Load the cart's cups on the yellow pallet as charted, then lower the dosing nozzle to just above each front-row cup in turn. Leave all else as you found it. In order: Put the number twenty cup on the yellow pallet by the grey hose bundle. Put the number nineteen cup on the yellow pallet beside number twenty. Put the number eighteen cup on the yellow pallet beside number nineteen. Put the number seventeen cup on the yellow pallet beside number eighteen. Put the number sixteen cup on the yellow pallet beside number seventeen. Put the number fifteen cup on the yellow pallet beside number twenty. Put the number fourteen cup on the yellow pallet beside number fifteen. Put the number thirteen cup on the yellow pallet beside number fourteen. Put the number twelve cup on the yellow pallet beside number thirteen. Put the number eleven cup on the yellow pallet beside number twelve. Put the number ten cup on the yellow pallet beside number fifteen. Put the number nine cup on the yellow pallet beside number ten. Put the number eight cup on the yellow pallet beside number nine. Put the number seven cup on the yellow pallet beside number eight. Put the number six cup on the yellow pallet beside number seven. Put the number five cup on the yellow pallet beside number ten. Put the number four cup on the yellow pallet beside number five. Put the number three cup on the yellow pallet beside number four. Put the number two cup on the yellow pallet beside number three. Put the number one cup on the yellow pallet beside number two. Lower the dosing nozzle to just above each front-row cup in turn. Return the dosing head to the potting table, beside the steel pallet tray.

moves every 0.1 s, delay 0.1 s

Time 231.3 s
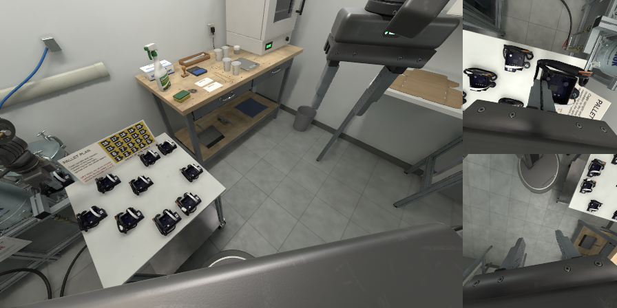C552 R545541309500600500404501527062e604474282 L326638323494600494429500570002e350547274 E491551

L560465499499510500500e498471489
L566474499499510499500e503473497
L569480499500510499500e506477503
L570480500500510499500e511474510
L570480500499510499500e515476516
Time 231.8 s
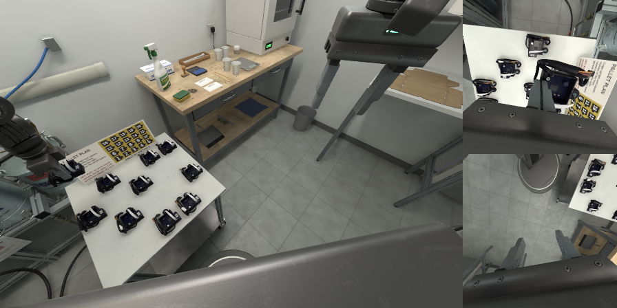C552 R545541309500600500404500528062e604474281 L353620322493600495440499580002e350532269 E491551

L569480499499509499500e518479520
L571480499499509500500e524474524
L571480499499510500500e529471527
L570480499499510499500e533473528
L570481499499510499500e535478529
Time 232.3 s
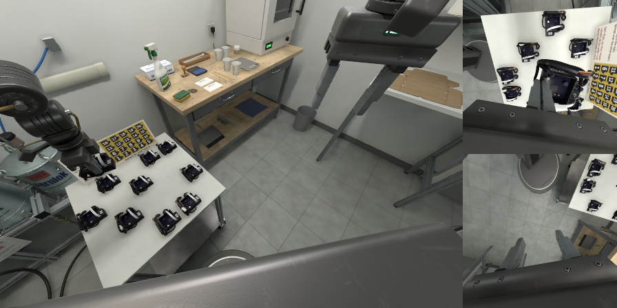C552 R545541309501600500404501528062e604474281 L388610322491600496455499589002e360519279 E491551

L570481499499510499500e539479529
L570480499500510499500e543479529
L570480499500509499500e550472525
L570480499500509500500e556470523
L570480499499510500500e557475520
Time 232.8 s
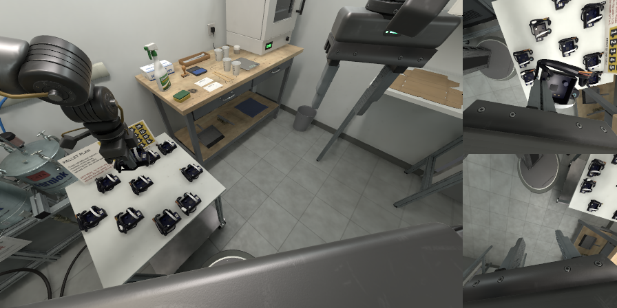C552 R545541309501600500404501527062e604474281 L422601321492600498471499596002e380507292 E491551

L569481499499510500500e556481518
L565482499500509499500e553484514
L559483499500508499500
L545487499500507499500
L530491499500505500500
